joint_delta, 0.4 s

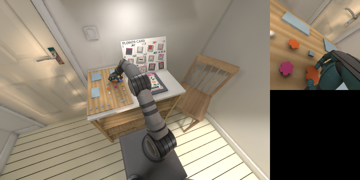R joints -11 44 -11 70 49 54 -81, 604 135 17, 0 0 -100, 50 87 0, 18, tips 14 17 91, 14 57 91, 6 37 55. Torso joints 430. Base. Head -18 50. Camera 13 135 578, 61 -20 -77, -31 -95 0

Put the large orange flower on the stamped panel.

R522461494521493530489498t499500499i500497499m500500500 B500500500 E501500
